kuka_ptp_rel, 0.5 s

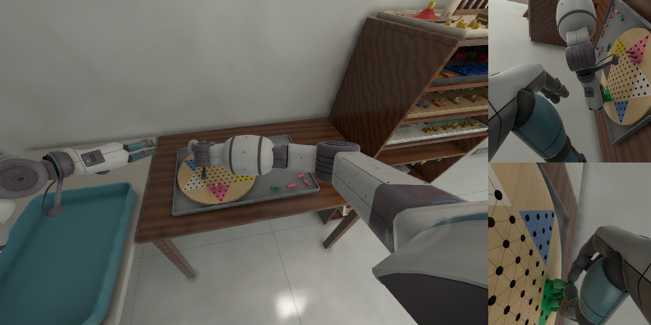R joints 78 34 -77 89 0 -61 18, 883 -172 65, 50 -61 -62, 78 62 2, 0, tips 25 43 133, 27 70 136, 9 56 78. L joints 63 52 -42 115 80 -40 -67, 730 112 266, 72 -24 -66, 12 97 -22, 119, tips 21 14 152, 30 -130 154, 6 -130 154. Torso joints 481. Base. Camera 187 -36 684, 62 -30 -72, -44 -90 0

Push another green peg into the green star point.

R: PTP_REL {A1 -0.35, A2 -0.35, A3 0.01, A4 -0.66, A5 -0.48, A6 0.39, A7 0.23}
